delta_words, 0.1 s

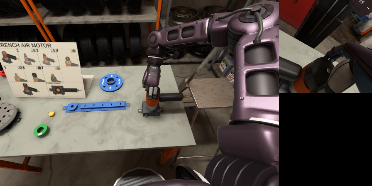R 59 412 331, 0 100 0, -21 0 -98, 63, tips 12 2 105, 20 77 105, 5 77 106, -8 34 56, -18 33 50. Base. Camera 583, 0 79 61, 100 0 0

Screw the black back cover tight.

R near 1 tipaway 0 close 6t500503500i500495500m500496499r500501500l500500500 B500500500
